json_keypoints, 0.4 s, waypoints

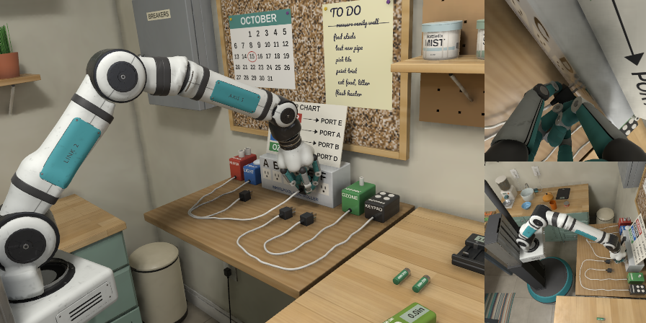R 704 -278 66, 37 -5 -93, -20 -98 -3, 19, tips 0 -23 152, -20 7 93, 7 13 148, -9 12 148, 13 4 122. Camera -284 -790 522, 77 56 -32, 56 -82 -10
{"arm": {"points": [659.8, -272.6, 177.0, 707.8, -259.3, 66.1, 700.2, -297.2, 65.0], "thumb": [0.0, -22.7, 151.9], "index": [-20.0, 6.7, 93.0], "middle": [7.3, 12.6, 148.4], "ring": [-8.8, 11.9, 148.2], "little": [12.8, 4.2, 122.2]}}

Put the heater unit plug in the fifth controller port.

{"arm": {"points": [665.8, -273.5, 177.3, 712.7, -267.8, 66.3, 708.1, -290.8, 65.7], "thumb": [0.0, -10.2, 146.1], "index": [-20.2, 6.5, 93.0], "middle": [4.8, 4.6, 144.7], "ring": [-4.7, 4.4, 144.3], "little": [13.9, 4.4, 121.1]}}
